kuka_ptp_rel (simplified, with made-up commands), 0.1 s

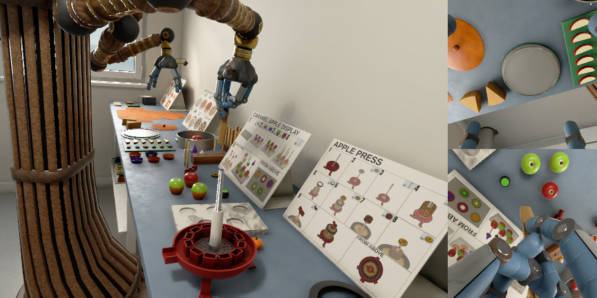R joints 52 96 -91 120 102 -86 -48, 552 -184 305, -12 6 -99, -42 90 10, 0, tips 0 34 120, 19 0 182, -1 19 182, 18 0 147. L joints -49 -67 103 139 83 -115 138, 216 601 287, 0 0 -100, 71 -71 0, 195, tips 0 110 179, 110 0 179, 0 -110 179, -110 0 179. Torso joints 447. Base. Camera 495 -1229 479, 5 96 -28, 100 -2 9

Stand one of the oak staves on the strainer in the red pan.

R: PTP_REL {A1 2.62, A2 -0.16, A3 0.13, A4 0.23, A5 -0.19, A6 -0.85, A7 -5.03}
